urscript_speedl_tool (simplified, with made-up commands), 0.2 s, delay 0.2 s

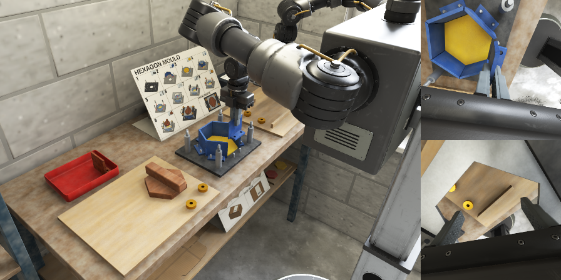R 301 610 1338, 0 100 0, 93 0 36, 100. L 97 631 1037, 0 100 -1, 78 0 -63, 6. Camera 786, 1 57 82, 100 -1 0

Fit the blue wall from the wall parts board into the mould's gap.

right: speedl(in_tool([0.000, 0.000, 0.000, 0.00, 0.00, 0.00]), a=5)
right: rq_move(1)
left: speedl(in_tool([0.002, 0.002, 0.088, 0.00, 0.03, -0.04]), a=5)
left: rq_move(255)
